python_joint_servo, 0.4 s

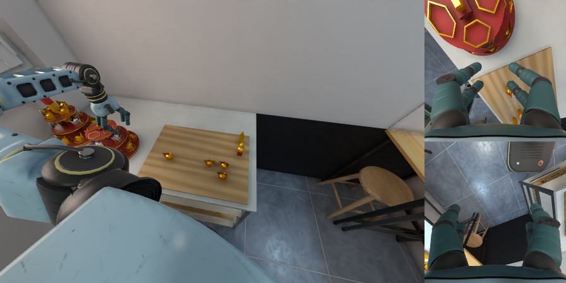R joints 137 102 -113 134 -80 113 126, 299 -367 1062, 0 0 -100, 0 100 0, 112, tips 19 -66 131, 19 66 131, -19 66 131, -19 -66 131. L joints 61 122 -79 100 -78 74 -23, 225 628 957, 0 2 -100, 100 -1 0, 44, tips 19 30 131, 19 -30 131, -19 -30 131, -19 30 131. Torso joints 702. Base. Head 36 52. Camera 112 45 1396, 50 36 -79, 59 -81 0
right.servo_j([2.385, 1.783, -1.966, 2.343, -1.394, 1.964, 2.200])
right.gripper.move(0.112)
right.move_thumb(0.019, -0.066, 0.131)
right.move_index(0.019, 0.066, 0.131)
right.move_middle(-0.019, 0.066, 0.131)
right.move_ring(-0.019, -0.066, 0.131)
left.servo_j([1.072, 2.136, -1.382, 1.740, -1.367, 1.287, -0.407])
left.gripper.move(0.044)
left.move_thumb(0.019, 0.030, 0.131)
left.move_index(0.019, -0.030, 0.131)
left.move_middle(-0.019, -0.030, 0.131)
left.move_ring(-0.019, 0.030, 0.131)
torso.move(0.702)
base.move(0.000, 0.000, 0.000)
head.move(0.627, 0.907)

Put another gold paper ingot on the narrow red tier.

right.servo_j([2.385, 1.785, -1.967, 2.343, -1.394, 1.963, 2.198])
left.servo_j([1.025, 2.064, -1.431, 2.052, -1.510, 1.145, 0.258])
left.move_index(0.019, -0.030, 0.132)
left.move_middle(-0.019, -0.029, 0.131)
head.move(0.626, 0.908)
